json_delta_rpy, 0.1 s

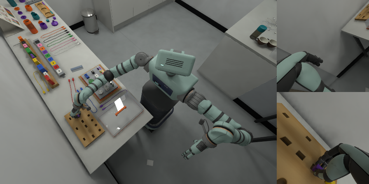R 708 -295 42, 0 0 -100, 100 -4 0, 6, tips 13 28 104, 20 46 106, 5 46 105. L 352 371 306, 0 0 -100, -100 0 0, 81, tips 13 10 103, 18 -89 104, 3 -90 105. Base. Camera 596 174 1019, -34 -28 -90, -72 69 6

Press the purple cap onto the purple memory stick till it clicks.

{"right": {"position": {"x": -13.6, "y": -9.9, "z": 7.8}, "grip": 0.00}}
